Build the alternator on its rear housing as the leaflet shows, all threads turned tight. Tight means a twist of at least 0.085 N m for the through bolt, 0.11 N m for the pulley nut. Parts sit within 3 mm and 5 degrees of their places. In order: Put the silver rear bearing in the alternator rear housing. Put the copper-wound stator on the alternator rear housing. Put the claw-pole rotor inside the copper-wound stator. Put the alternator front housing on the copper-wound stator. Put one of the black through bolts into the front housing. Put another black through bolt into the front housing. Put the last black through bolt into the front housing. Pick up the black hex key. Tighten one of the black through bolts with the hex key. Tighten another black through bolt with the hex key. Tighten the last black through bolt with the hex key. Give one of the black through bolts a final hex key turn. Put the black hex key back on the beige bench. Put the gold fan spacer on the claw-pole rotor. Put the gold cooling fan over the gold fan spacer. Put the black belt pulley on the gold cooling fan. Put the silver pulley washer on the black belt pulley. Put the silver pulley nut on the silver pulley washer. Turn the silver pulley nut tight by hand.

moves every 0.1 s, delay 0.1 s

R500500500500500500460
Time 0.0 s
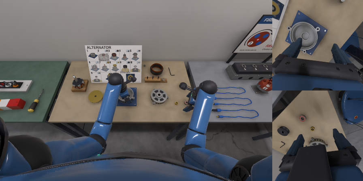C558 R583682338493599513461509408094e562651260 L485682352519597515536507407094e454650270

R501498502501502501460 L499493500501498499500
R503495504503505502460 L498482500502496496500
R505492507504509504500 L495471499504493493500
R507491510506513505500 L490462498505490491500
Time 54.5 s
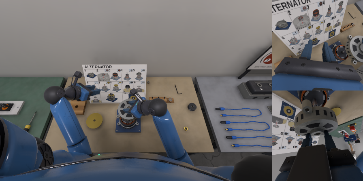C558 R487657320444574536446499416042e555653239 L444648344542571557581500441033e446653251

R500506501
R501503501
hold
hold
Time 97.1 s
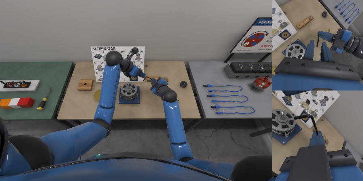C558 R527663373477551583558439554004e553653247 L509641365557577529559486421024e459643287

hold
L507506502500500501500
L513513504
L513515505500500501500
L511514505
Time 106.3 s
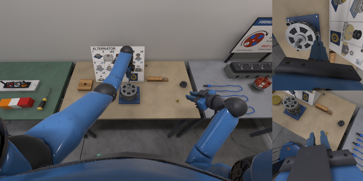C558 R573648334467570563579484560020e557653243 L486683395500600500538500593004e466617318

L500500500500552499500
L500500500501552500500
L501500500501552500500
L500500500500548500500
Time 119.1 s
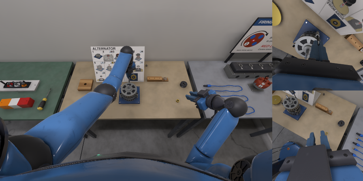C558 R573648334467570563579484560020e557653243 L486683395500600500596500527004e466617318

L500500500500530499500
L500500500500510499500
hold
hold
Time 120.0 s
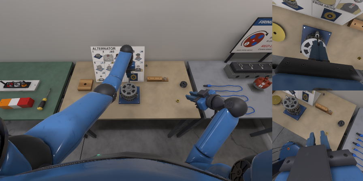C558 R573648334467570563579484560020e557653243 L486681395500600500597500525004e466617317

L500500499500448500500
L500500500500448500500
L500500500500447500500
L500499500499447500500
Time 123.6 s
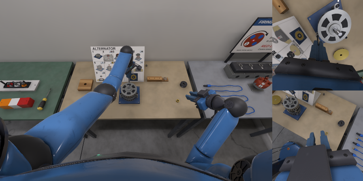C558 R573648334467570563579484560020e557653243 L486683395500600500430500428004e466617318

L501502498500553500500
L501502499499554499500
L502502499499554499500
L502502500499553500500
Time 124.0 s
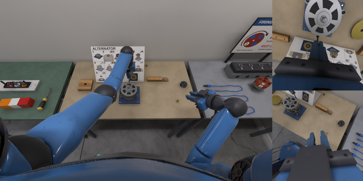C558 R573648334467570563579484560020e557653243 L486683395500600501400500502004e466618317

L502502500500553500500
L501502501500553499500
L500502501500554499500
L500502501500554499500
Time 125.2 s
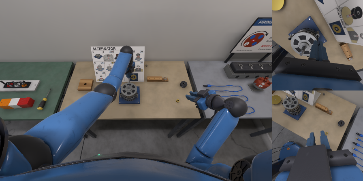C558 R573648334467570563579484560020e557653243 L486683395500600500577500563004e466617318

L501502500500550500500
L500502500500531499500
L500502500500511499500
hold
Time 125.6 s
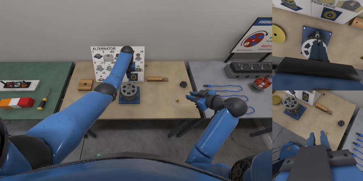C558 R573648334467570563579484560020e557653243 L486683395500600500600500501004e466617318

hold
L500497500
L500494500500496500500
L500495500500477500500
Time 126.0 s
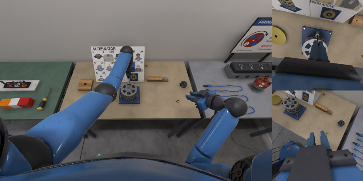C558 R573648334467570563579484560020e557653243 L486682395500600500600500501004e466617318

L500498499500457500500
L500499499500449500500
L500499499500448500500
L500500499500448500500
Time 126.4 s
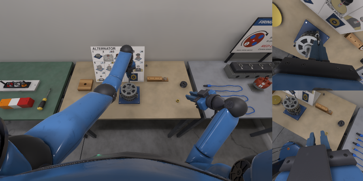C558 R573648334467570563579484560020e557653243 L486681395500600500580500561004e466617317

L500500500500447500500
L500500500500447500500
L500499500500448500500
L500500499499448500500
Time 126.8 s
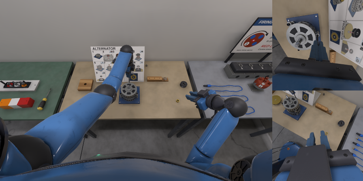C558 R573648334467570563579484560020e557653243 L486681394500600500511500599004e466618317

L500499499499447500500
L500499500500447500500
L500500500500448500500
L500500500500447500500
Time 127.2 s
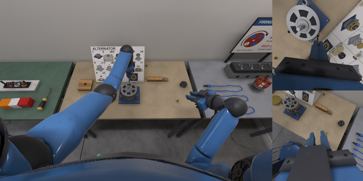C558 R573648334467570563579484560020e557653243 L486681394500600500443500582004e466617317

L500500500500447500500
L500500499500448500500
L500500499500447500500
L500499500500447500500
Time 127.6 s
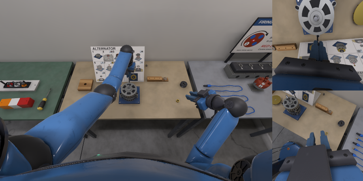C558 R573648334467570563579484560020e557653243 L486681394500600500400500506004e466618317

L500499500500448500500
L500500500500447500500
L500500500500447500500
L500499500500447500500
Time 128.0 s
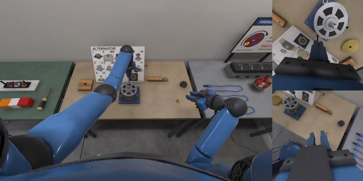C558 R573648334467570563579484560020e557653243 L486681394500600500428500431004e466617317

L500499500500447500500
L500500500500448500500
L500500500500448500500
L500499500500447500500
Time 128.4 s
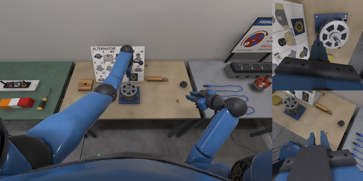C558 R573648334467570563579484560020e557653243 L486681394500600500500500400004e466617317

L500500500500451500500
L500502500500470500500
L500503499
L500504499500498500500
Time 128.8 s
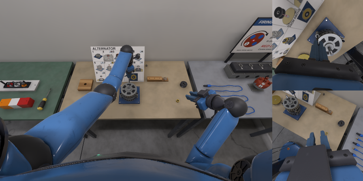C558 R573648334467570563579484560020e557653243 L486682395500600500553500415004e466617318

L500504500500503500500
L500503501501522500500
L500503501501542500500
L499503501500551500500
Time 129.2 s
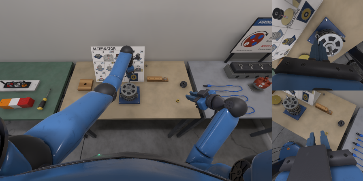C558 R573648334467570563579484560020e557653243 L486683395500600500534500406004e466617318

L499503501500553500500
L498503500500552500500
L498503499500552500500
L499503498500553500500
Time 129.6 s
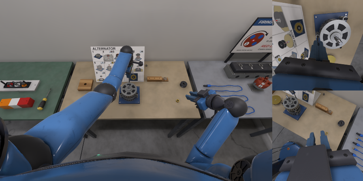C558 R573648334467570563579484560020e557653243 L486683395501600500466500406004e466617318

L500503497500553501500
L500503497500552501500
L501502498500552500500
L502502499499553500500
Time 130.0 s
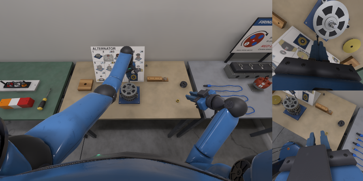C558 R573648334467570563579484560020e557653243 L486683394500600501405500467004e466618317

L502502499499553500500
L502502499499553500500
L501502500499553500500
L501502501499553499500
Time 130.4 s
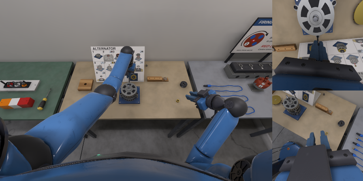C558 R573648334467570563579484560020e557653243 L486683395499600501407499536004e466618317

L500502501500549499500
L501502501500530499500
hold
hold
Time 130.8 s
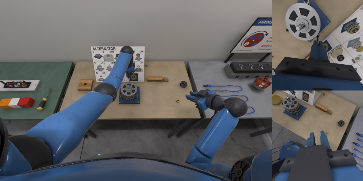C558 R573648334467570563579484560020e557653243 L486683395500600500448500585004e466616318

L501502500501501499500
hold
hold
L501496500
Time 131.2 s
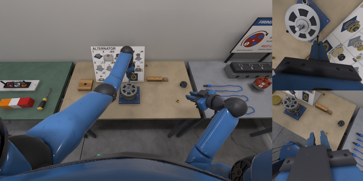C558 R573648334467570563579484560020e557653243 L486683395500600500449500586004e466617318

L501490500
L500487501
L500488500499497500500
L500492500499480500500
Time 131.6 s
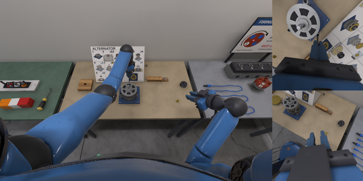C558 R573648334467570563579484560020e557653243 L486680395501600500449500586004e466618317

L500497499500462500500
L500499499500454500500
L500500500500453500500
L500500500500453500500
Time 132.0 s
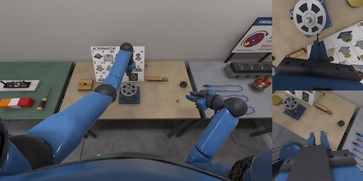C558 R573648334467570563579484560020e557653243 L486678395500600500415500552004e466617317

L500500500500453500500
L500499500500453500500
L500499500500453500500
L500500500500453500500
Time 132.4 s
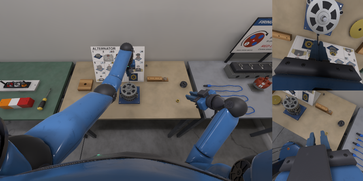C558 R573648334467570563579484560020e557653243 L486678395500600500404500474004e466617317

L500500500500452500500
L500499500500452500500
L500500500500453500500
L500500500500453500500
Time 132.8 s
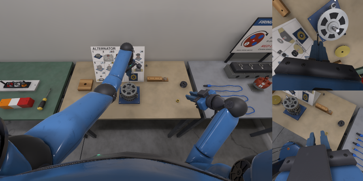C558 R573648334467570563579484560020e557653243 L486678395500600500439500421004e466617317

L500500499500453500500
L500499499500453500500
L500499500500453500500
L500500500500452500500
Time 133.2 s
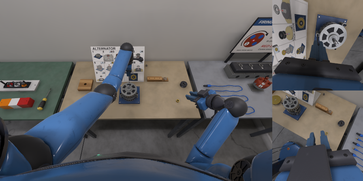C558 R573648334467570563579484560020e557653243 L486678395500600500507500400004e466617317

L499500499500455500500
L495500491500469500500
L490500482500484500500
L484500472500488500500
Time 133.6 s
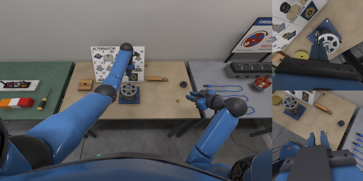C558 R573648334467570563579484560020e557653243 L485678393500600500564500423004e465619316

L480499465500486500500
L479499462500484500500
L479500463499484500500
L481501467499487500500
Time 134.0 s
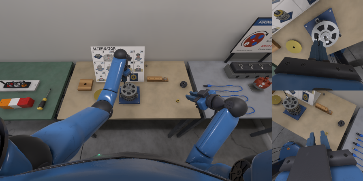C558 R573648334467570563579484560020e557653243 L478677379500600501579500439004e460634302

L485500473499489500500
L490500483499493500500
L495500492500497500500
hold
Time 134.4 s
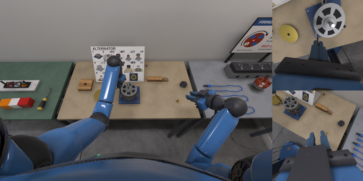C558 R573648334467570563579484560020e557653243 L471678367501600500588499453004e456641292

L500500499499499501500
hold
L500500500500500500500
hold
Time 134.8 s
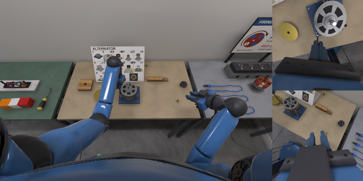C558 R573648334467570563579484560020e557653243 L471678367500600499589500454004e456641292

hold
L500502501
L501505503
L501505503
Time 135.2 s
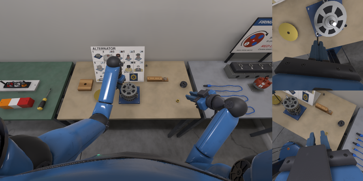C558 R573648334467570563579484560020e557653243 L471678367500600500589500454004e456641292

L501505502501500500500
L500505501
L500505499
L500505499
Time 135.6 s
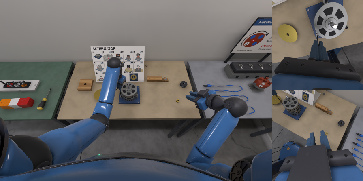C558 R573648334467570563579484560020e557653243 L471681368500600500589500454004e456641291

L500505500500504500500
L500503501500523500500
L500501501500543500500
L499501502500551500500
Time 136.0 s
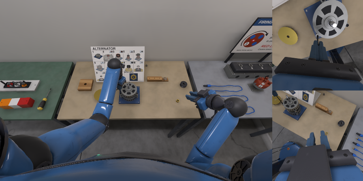C558 R573648334467570563579484560020e557653243 L471682368500600500581500441004e456641292

L499502501500553500500
L498502500501553500500
L498502500501553500500
L499502499500554500500
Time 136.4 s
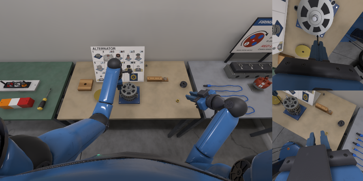C558 R573648334467570563579484560020e557653243 L471682368500600500514500401004e456641292

L499502499500554501500
L500502498500553501500
L500502498500553500500
L501502499500553500500
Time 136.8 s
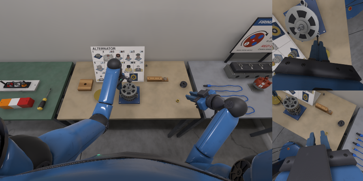C558 R573648334467570563579484560020e557653243 L471682368500600501430501429004e456642291

L502502499499553501500
L502502500499554501500
L501502500499554500500
L501502501499553499500
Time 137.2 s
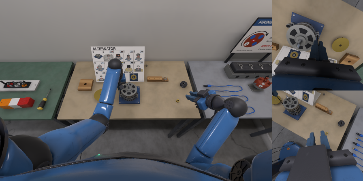C558 R573648334467570563579484560020e557653243 L471682368499600501400499493004e456642291

L500502501500553499500
L500502501500554499500
L499502500500554500500
L499502500501553500500
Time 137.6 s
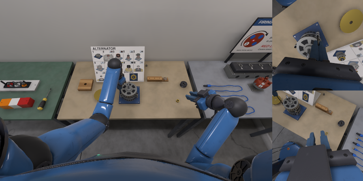C558 R573648334467570563579484560020e557653243 L471682368500600500427500568004e456641292

L500502499501553500500
L500502499500553500500
L500502500500554500500
L500502500500554500500
